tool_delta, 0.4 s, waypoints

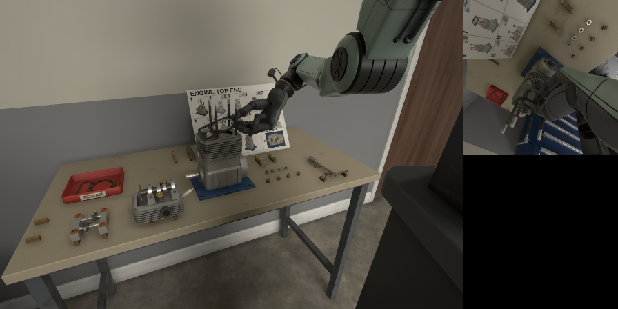R 16 236 713, -92 10 -37, 11 99 -1, 0, tips 18 46 149, 31 64 150, 9 66 150, -14 52 67. Base. Camera 1218, -1 45 90, 100 1 0

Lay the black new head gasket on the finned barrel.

R500500500500500500520t501489500i500512500m500512500r500497507 B500500500
